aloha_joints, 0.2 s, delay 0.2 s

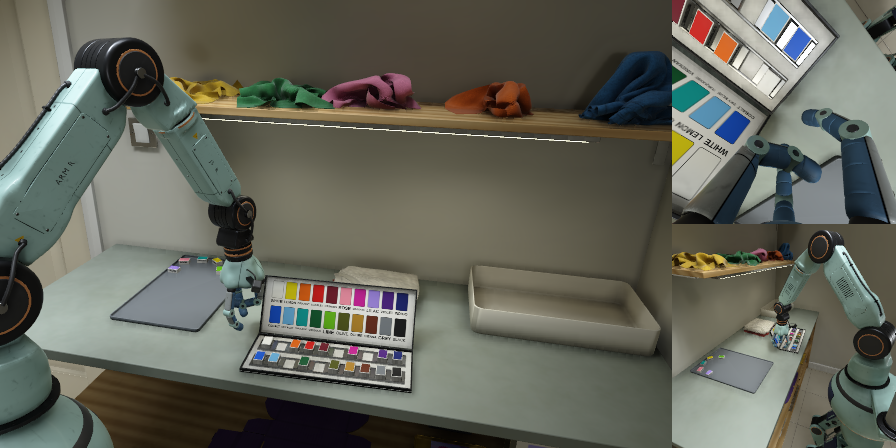R joints 24 31 114 -4 26 -123, 402 -205 880, 2 -9 -100, -22 97 -9, 45, tips 0 28 102, 27 16 147, -28 16 147. Torso joints 289. Base. Camera -494 -592 1476, 91 20 -36, 22 -98 2
[0.412, 0.532, 1.986, -0.065, 0.462, -2.142, 0.32, 0.000, 0.028, 0.102, 0.027, 0.016, 0.147, -0.028, 0.016, 0.147, 0.289, 0.000, 0.000, 0.000]

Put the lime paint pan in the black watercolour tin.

[0.230, 0.618, 1.785, -0.142, 0.578, -1.941, 0.32, 0.000, 0.028, 0.102, 0.027, 0.016, 0.147, -0.028, 0.016, 0.147, 0.289, 0.000, 0.000, 0.000]
